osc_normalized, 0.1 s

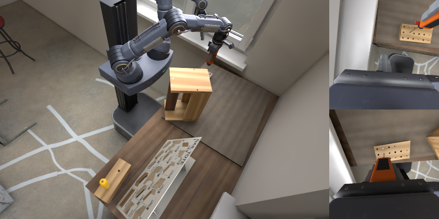R 396 261 203, 0 0 -100, 0 -100 0, 42. L 255 384 213, 34 2 -94, 8 -100 1, 0. Base. Camera 647 -676 970, -26 47 -84, 79 61 9

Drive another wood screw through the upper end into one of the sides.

[0.000, 0.000, 0.000, 0.000, 0.000, 0.000, 0.42, 0.000, 0.000, 0.000, 0.000, 0.000, 0.000, 1.00, 0.000, 0.000, 0.000]
